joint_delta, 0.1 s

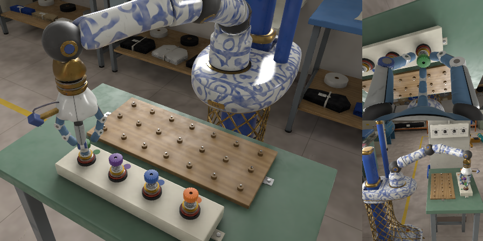R joints -11 62 -52 50 45 83 107, 667 -100 975, 0 -1 -100, -70 -71 1, 36, tips 0 -26 146, 23 12 146, -22 14 146. Torso joints 543. Base. Camera 1065 374 1498, -69 -38 -62, -50 87 2

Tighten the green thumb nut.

R503496506497493502463511t500493500i506504500m494503500 B500500500
